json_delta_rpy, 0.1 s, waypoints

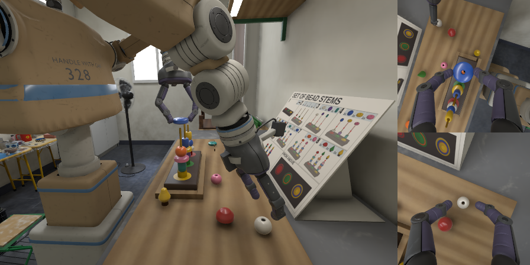R 566 -261 80, 37 14 -92, 34 -94 0, 45, tips 0 -31 146, 0 31 146. L 384 -91 217, 14 -37 -92, -94 -35 -1, 37, tips 0 26 146, 0 -28 146. Base. Camera 465 -577 300, -6 97 -25, 100 6 -2

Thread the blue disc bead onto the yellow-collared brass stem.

{"right": {"position": {"x": 0.1, "y": -0.2, "z": 0.0}, "thumb": {"thumb_x": 0.0, "thumb_y": -0.1, "thumb_z": 0.0}, "index": {"index_x": 0.0, "index_y": 0.1, "index_z": -0.1}}, "left": {"position": {"x": -1.4, "y": -0.6, "z": -3.4}, "rotation": {"roll": 0.2, "pitch": 0.1, "yaw": 0.9}, "grip": 0.17, "thumb": {"thumb_x": 0.0, "thumb_y": -6.9, "thumb_z": -1.9}, "index": {"index_x": 0.0, "index_y": 7.1, "index_z": -1.8}}, "base": {"forward": 0.4, "left": 0.3, "turn_left": 0.0}}
